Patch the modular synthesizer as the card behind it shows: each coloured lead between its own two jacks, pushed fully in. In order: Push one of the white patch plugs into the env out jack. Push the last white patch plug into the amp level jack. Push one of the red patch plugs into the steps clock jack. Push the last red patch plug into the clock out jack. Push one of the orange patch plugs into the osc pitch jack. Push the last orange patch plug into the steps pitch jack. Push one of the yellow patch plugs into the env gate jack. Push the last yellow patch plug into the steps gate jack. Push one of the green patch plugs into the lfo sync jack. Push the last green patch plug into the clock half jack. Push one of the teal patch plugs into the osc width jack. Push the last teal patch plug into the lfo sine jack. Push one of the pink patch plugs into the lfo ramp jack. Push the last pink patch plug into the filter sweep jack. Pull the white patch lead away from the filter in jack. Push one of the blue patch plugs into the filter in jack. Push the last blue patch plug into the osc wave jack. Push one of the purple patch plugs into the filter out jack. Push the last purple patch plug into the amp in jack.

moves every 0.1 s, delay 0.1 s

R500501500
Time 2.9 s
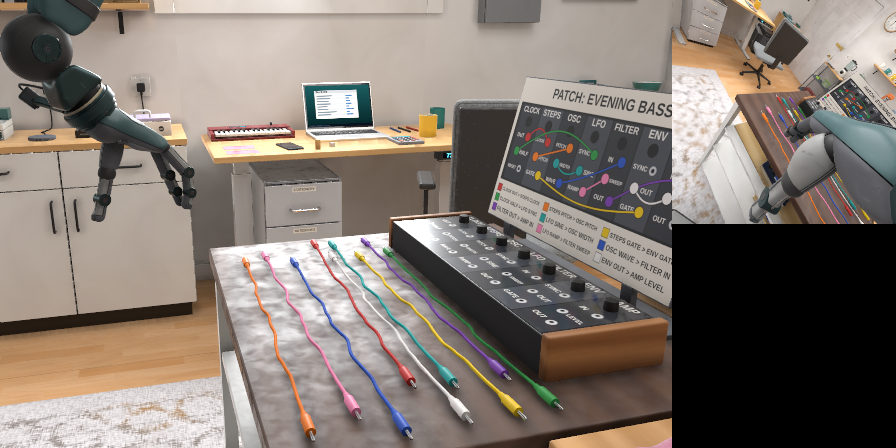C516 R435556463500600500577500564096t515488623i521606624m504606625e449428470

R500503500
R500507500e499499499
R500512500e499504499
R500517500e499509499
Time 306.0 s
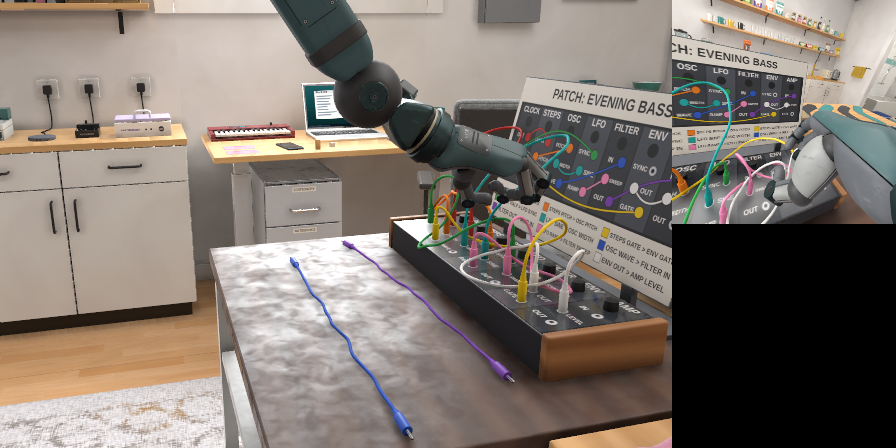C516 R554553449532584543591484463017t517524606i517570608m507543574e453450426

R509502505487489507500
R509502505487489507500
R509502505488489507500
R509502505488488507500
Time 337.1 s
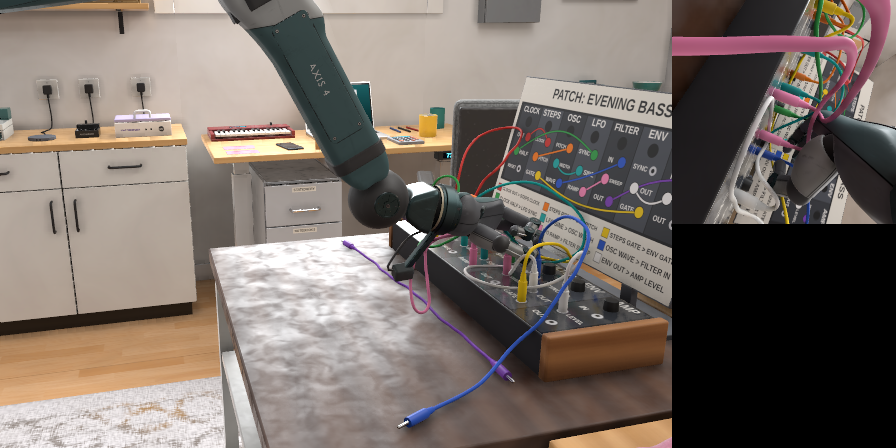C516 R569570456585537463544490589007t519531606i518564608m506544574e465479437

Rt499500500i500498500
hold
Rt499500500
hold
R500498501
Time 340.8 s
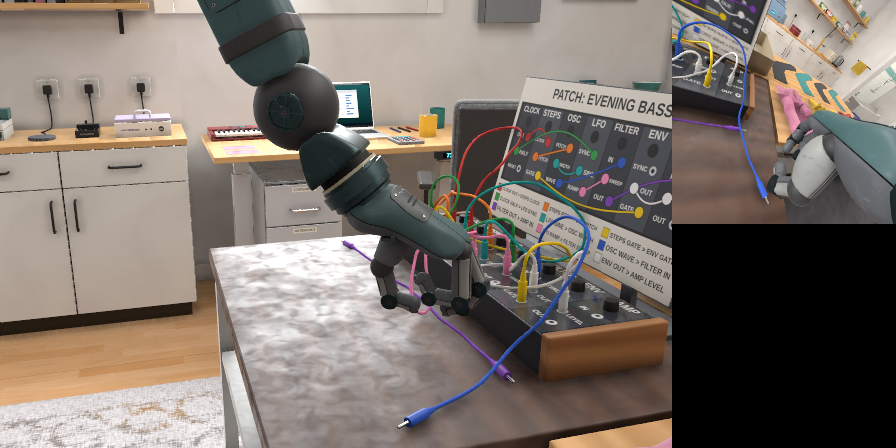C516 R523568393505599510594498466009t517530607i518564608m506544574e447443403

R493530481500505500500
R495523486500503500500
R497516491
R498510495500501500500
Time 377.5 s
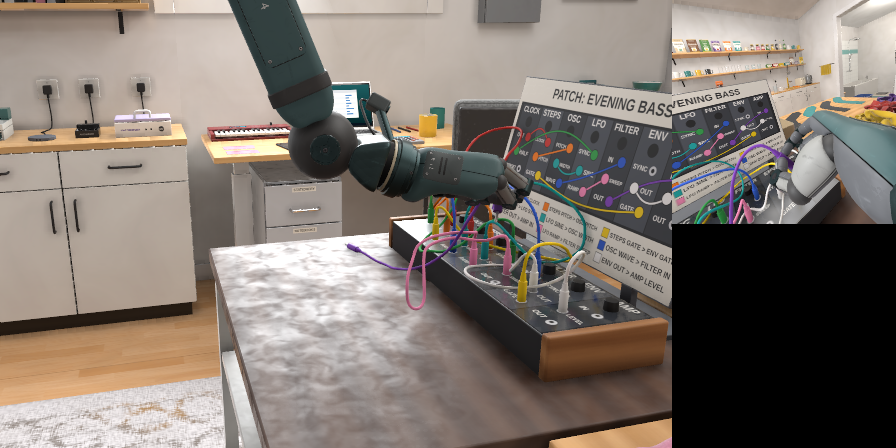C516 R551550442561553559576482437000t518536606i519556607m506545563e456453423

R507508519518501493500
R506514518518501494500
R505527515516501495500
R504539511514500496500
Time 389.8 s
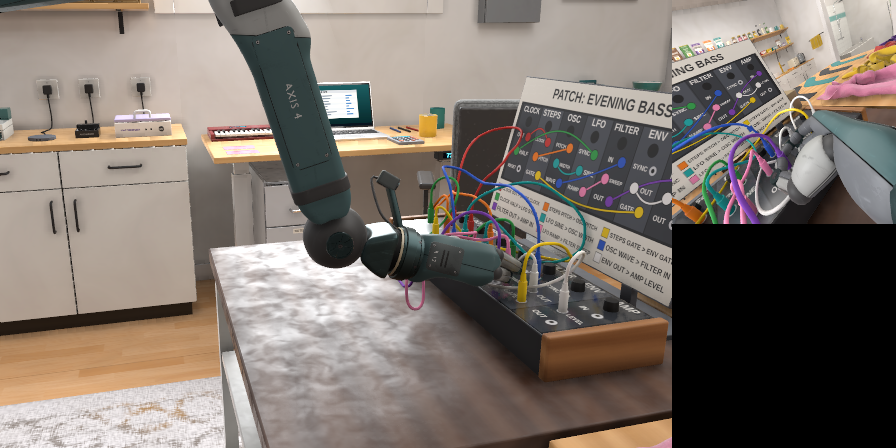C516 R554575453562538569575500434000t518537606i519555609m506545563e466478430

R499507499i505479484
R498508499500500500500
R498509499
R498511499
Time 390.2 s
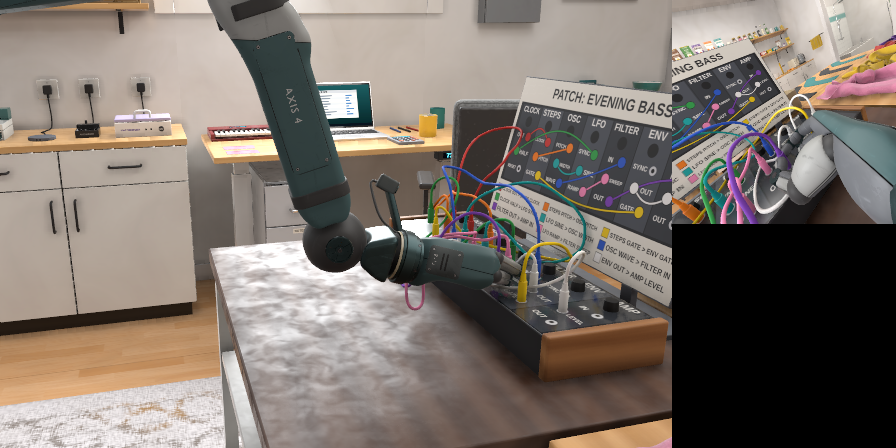C516 R554576453562537569575500434000t518537606i519555609m506545563e467479430

R498512499
R499512499
R499512499
hold
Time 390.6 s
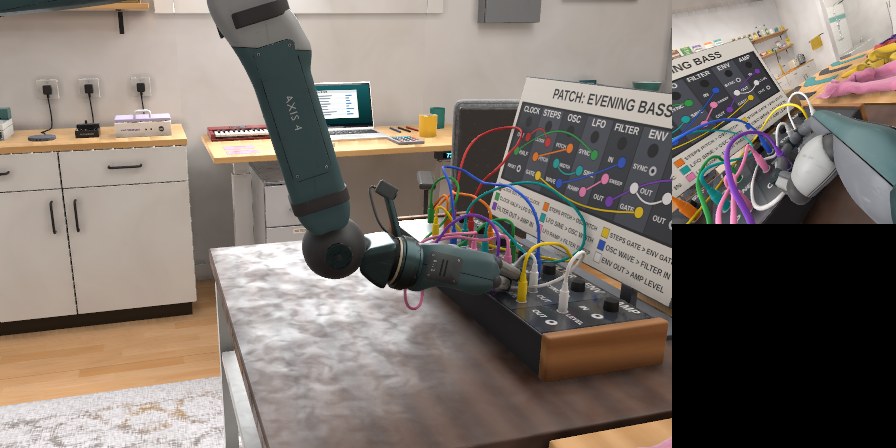C516 R554577453562537569575499434000t519537606i519555609m506545563e467481430

R499512499
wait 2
R498506500t500512494i502489493
R498501501t499500500i500499500
R498500501499499501500t500498500i500502500
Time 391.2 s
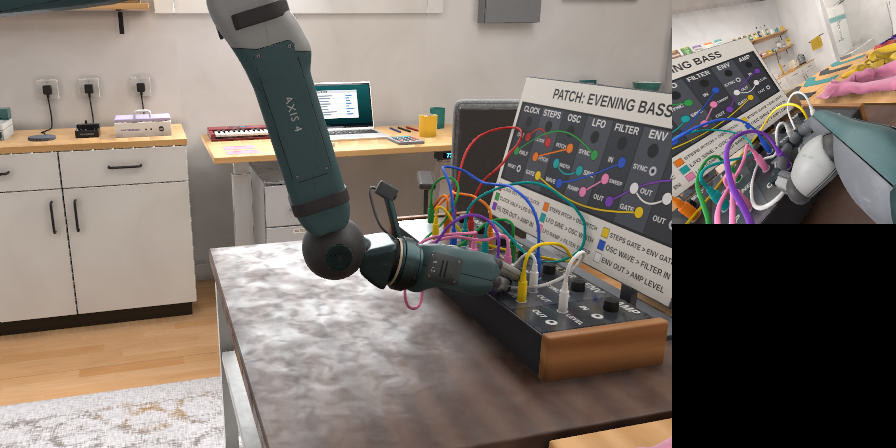C516 R554577453562537569575499434000t520537606i519555609m506545563e467481430

R499500501497499500500t500495500i499504500
R500500501495498499500t500495501i499504500
R501499501495498499500t500497500i499503499
R500498500495499499500t500501500
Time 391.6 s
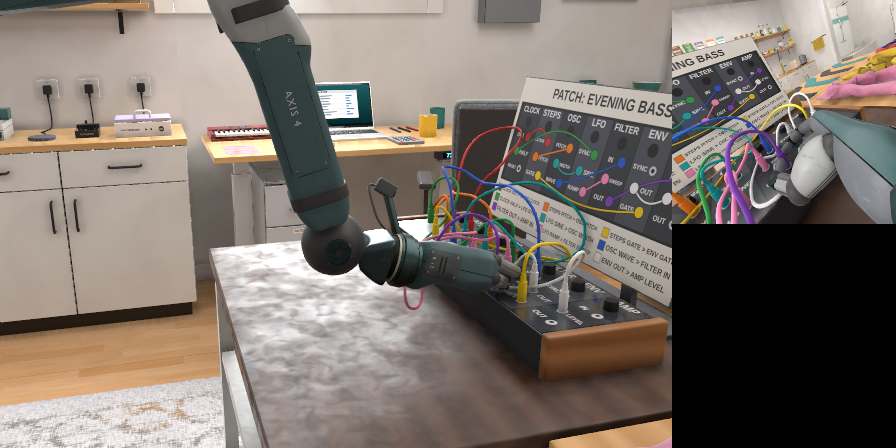C516 R554577453561540568576497435004t519533606i519559609m506545563e467480429

R500497500496499499500t500501499i500502499m500499505
Rt499501500m500498507
Rt499500500m500499509
hold
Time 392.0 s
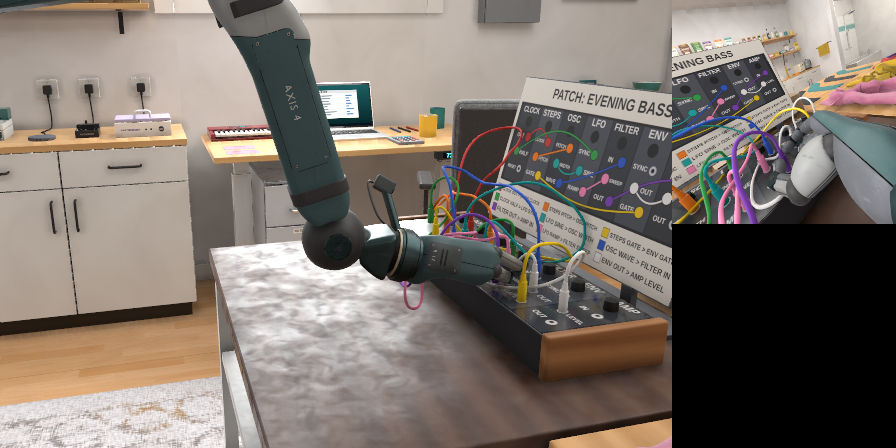C516 R554576453560543567577492436005t519533606i518562608m506544567e467478429

Rm500501504
R500500500t499499500m500500502
R499493499m500500502
R497486497499500501500t499494500i499505500
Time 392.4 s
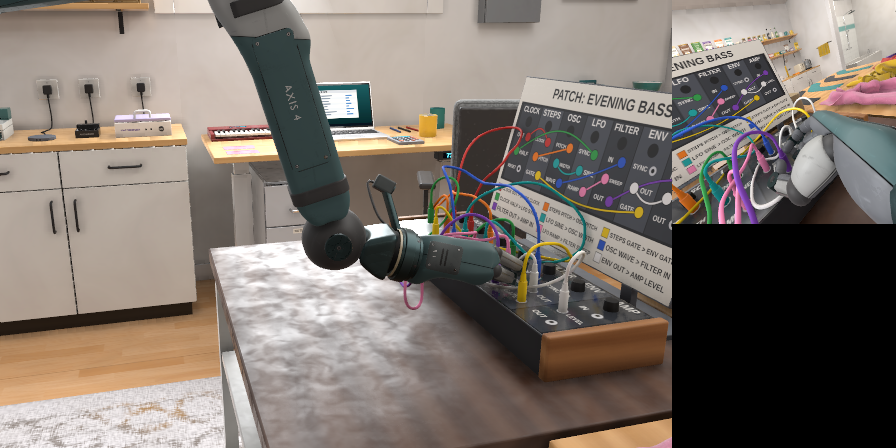C516 R554576453560543567577492436005t518533606i518562608m506543573e466478429

R493479492498500501500t498484502i497517501
R488475488496501502500t498481510i497525514
R482474482493500504500t498480516i498524517
R477477481489499506500t500484515i500514513
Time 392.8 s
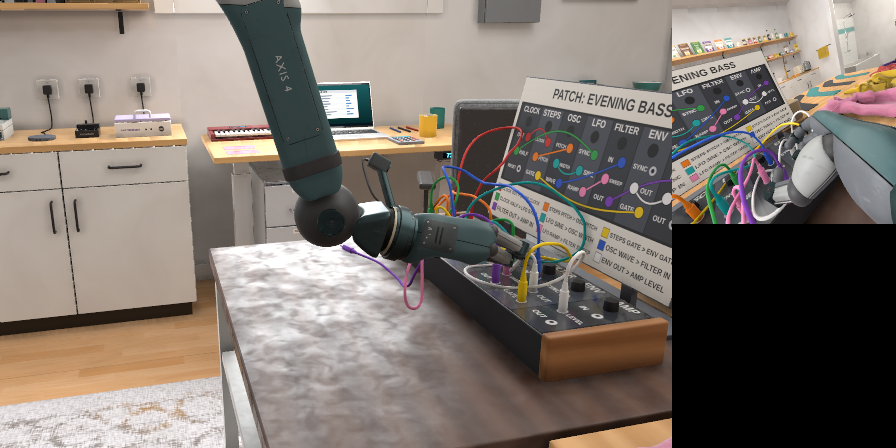C516 R551567450560546565576492436026t516519610i515577613m506543574e464469428

R476483493487496507500i501503504
R477489509486492508500t500496503i500499501
R479493522486490508500t500499501
R481496529487488508500
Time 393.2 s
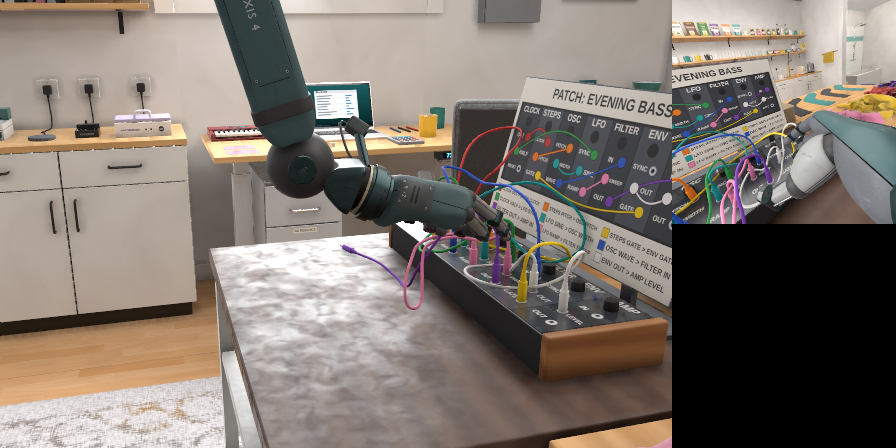C516 R541560446552562559580488442048t516504624i515591625m506543574e456454426

R483497534488487507500t499499500
R484498536488486506500
R485499538488486506500
R485500540489485506500
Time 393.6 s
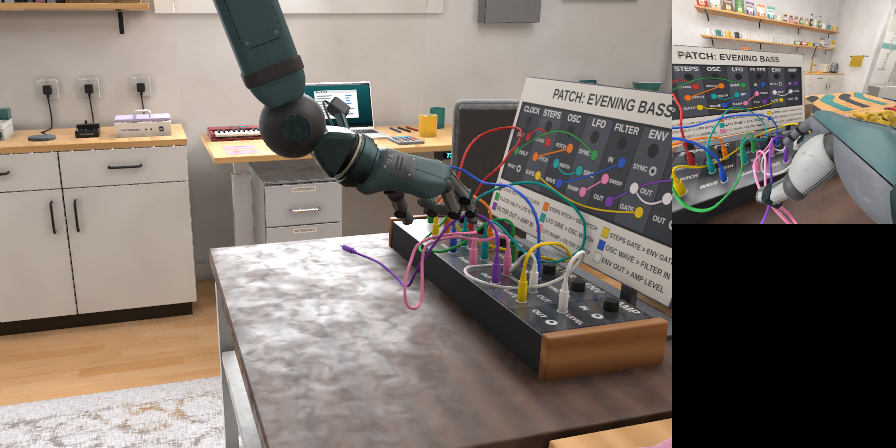C516 R533559459535577554591487460049t515503625i515591626m506543574e450447431

R486500541489485505500
R486500541489485505500
R486501541490485504500
R486501541490485504500
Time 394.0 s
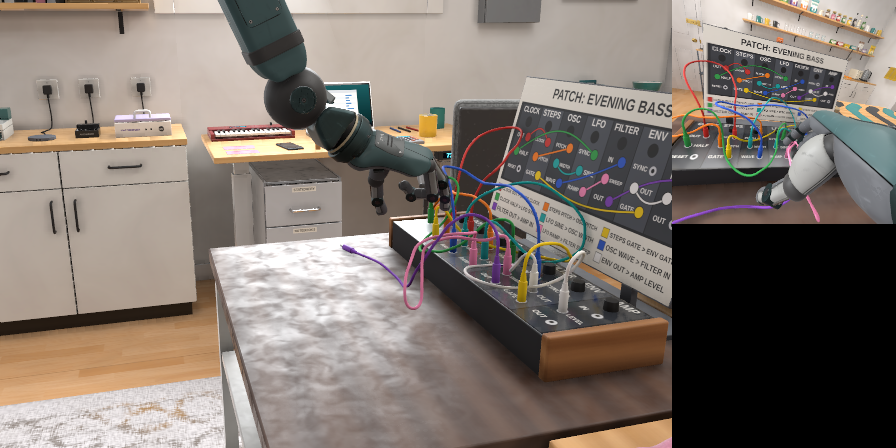C516 R526559474518587546598489482049t515503625i515591626m506543574e445444437

R486502541490484504500
R486502542490484504500
R485504542490484503500
R485505543490484503500
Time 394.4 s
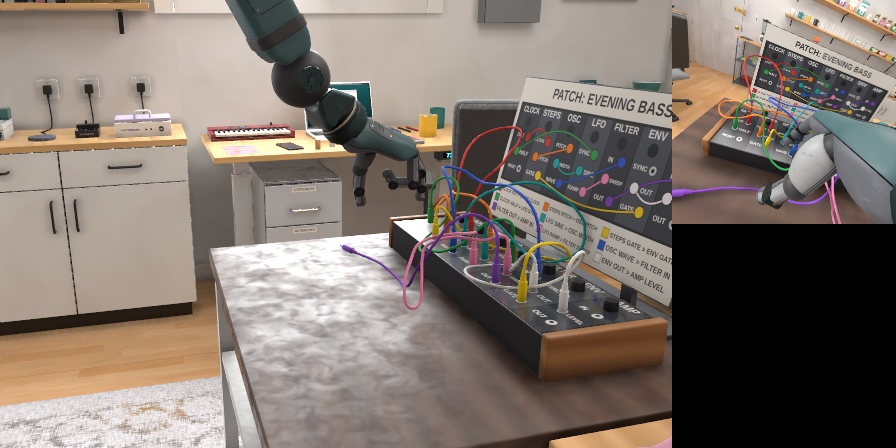C516 R520559490504594535600493505049t515503625i515591626m506543574e442444444

R485507544490484503500
R485508545491484503500
R484513544493485502500
R484518541495487501500
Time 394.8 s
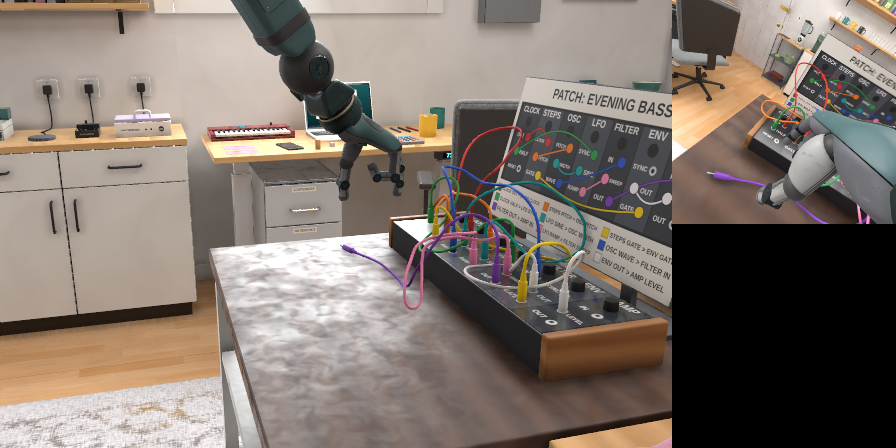C516 R513562508494598521596500529049t515503625i515591626m506543574e441447453

R487521533497491501500
R491520524499495500500
R494515515500497500500
R496510510
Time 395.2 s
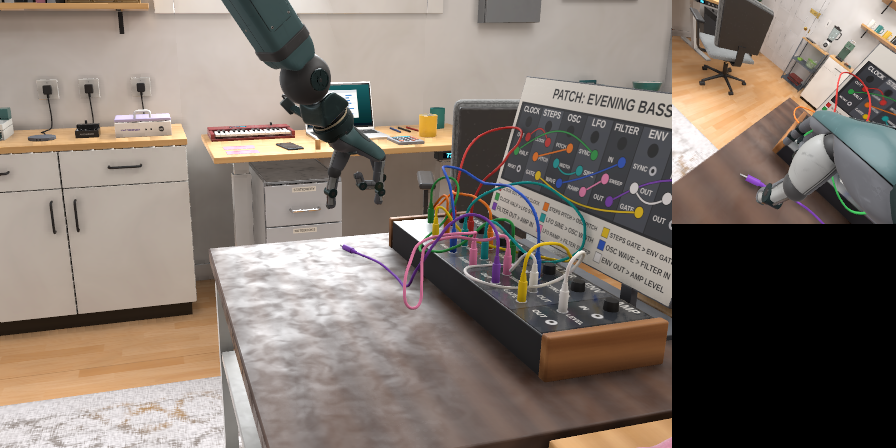C516 R508569521490599514591503542049t515503625i515591626m506543574e442454461

R497506505500499500500
R499503503
hold
hold
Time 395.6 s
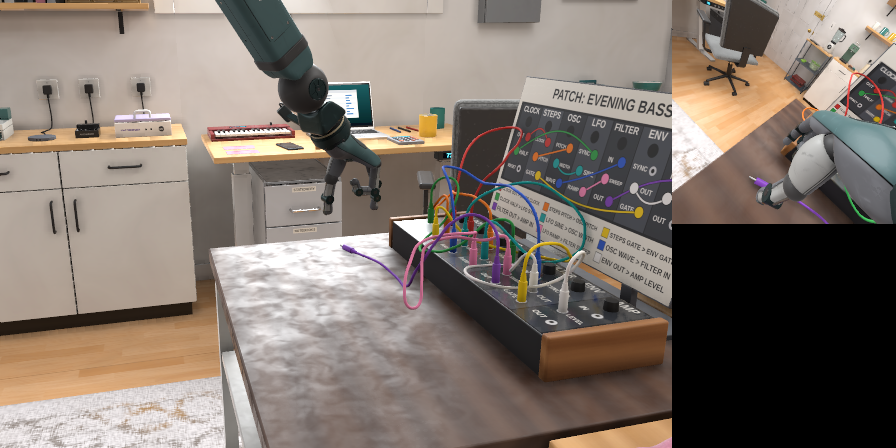C516 R507572524490599514590503544049t515503625i515591626m506543574e442456463

hold
R496501494498498499500
R492501488496495498500
R488501482493491498500
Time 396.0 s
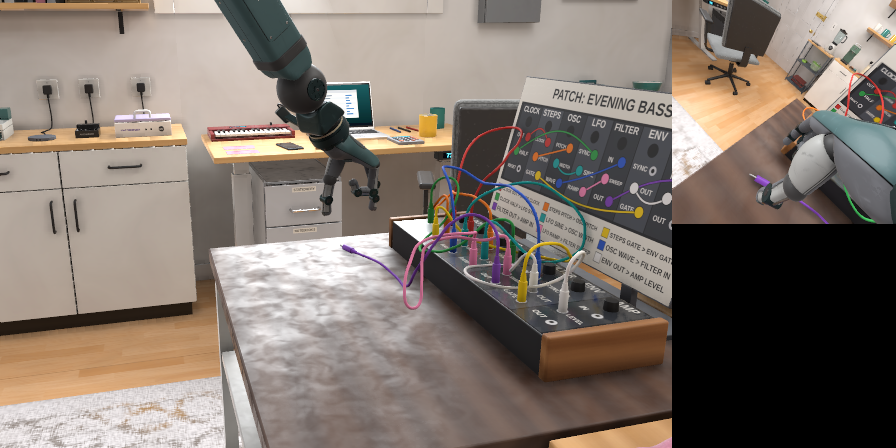C516 R506572522490599512589503546049t515503625i515591626m506543574e442456462

R486503479492490497500
R489513483494492498500
R494523491497496499500
R498530497
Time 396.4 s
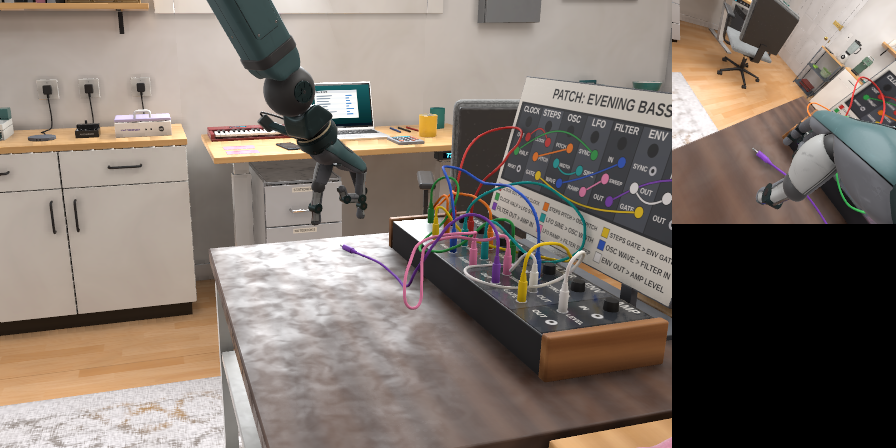C516 R501575514493600502583505556049t515503625i515591626m506543574e441453460

R500529499
R500526499
R500521500
R497513500500499500500
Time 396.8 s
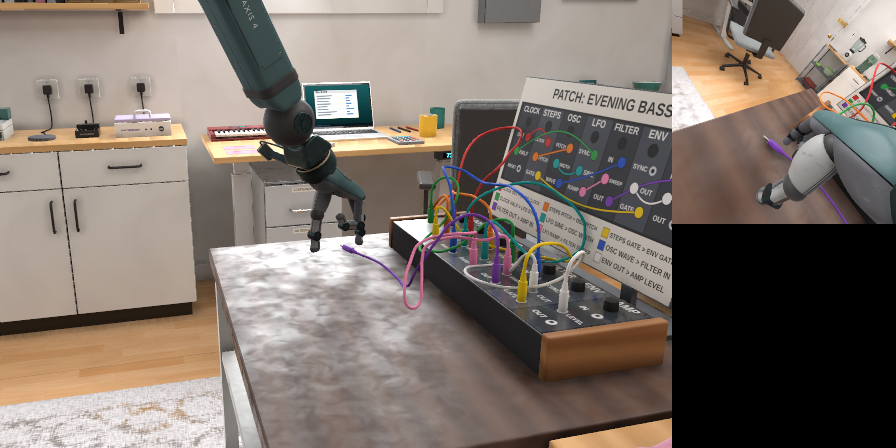C516 R501586514493600502583505556049t515503625i515591626m506543574e444460463

R494505499
R493501497
R493501497
R493502498
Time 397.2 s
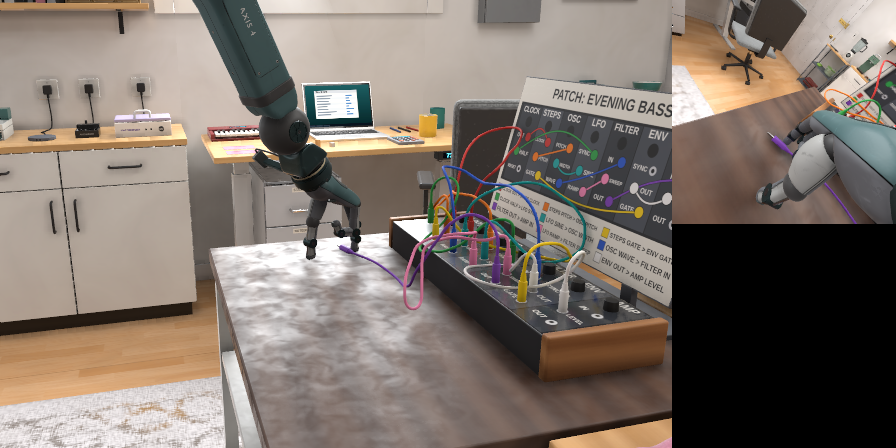C516 R499588513493600501582505557049t515503625i515591626m506543574e444461464

R493501499500499500500
R497497500
R500494500t500501499i500497497
R501494500t501506494i501489484
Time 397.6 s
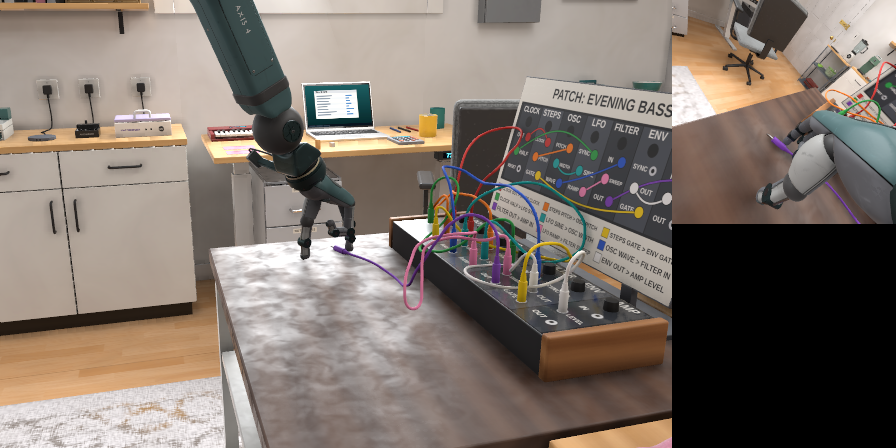C516 R497587513493600501582505557049t515503625i515591626m506543574e444460464

R500496500t501510486i501488482
R500496500t501511483i501491486
R500495500t500509487i501491495
R502495500500501500500t500511493i501490499
